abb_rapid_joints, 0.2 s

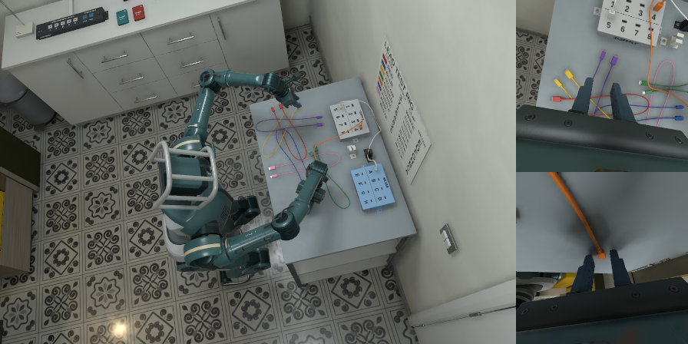R joints 101 -3 -121 60 -59 110 7, 442 -73 19, -44 -48 -76, 74 -67 0, 26. L joints 111 66 -92 99 -93 83 33, 525 358 176, 44 -1 -90, 0 -100 1, 29. Torso joints 253. Base. Camera 402 -608 1699, -7 41 -91, 97 -19 -16
T_ROB_R: MoveAbsJ [100.5,-2.8,-120.7,60.1,-58.7,109.6,7.2], vmax, fine, tool0;
T_ROB_R: g_MoveTo 26.0;
T_ROB_L: MoveAbsJ [110.7,66.4,-91.7,99.1,-92.8,83.3,33.1], vmax, fine, tool0;
T_ROB_L: g_MoveTo 28.8;
Set_torso [253.2];
Set_base [0.0,0.0,0.0];

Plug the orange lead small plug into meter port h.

T_ROB_R: MoveAbsJ [100.1,-2.9,-120.8,59.9,-58.9,109.3,7.3], vmax, fine, tool0;
